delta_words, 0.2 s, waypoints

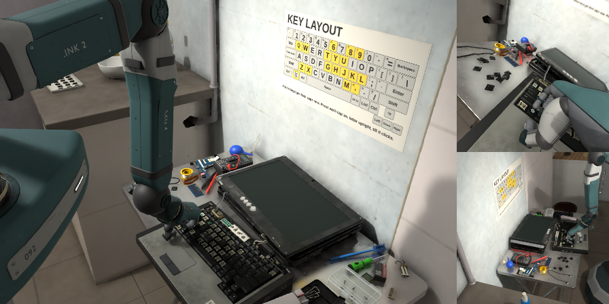R -124 668 716, -21 97 13, 75 8 65, 15, tips 17 26 106, 17 68 108, 6 43 74. Base. Camera 695, 0 51 86, 100 0 0

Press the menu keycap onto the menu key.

R up 1 near 1 tipnear 1 ccw 1 close 1t500500500i499500500m500500500 B500500500
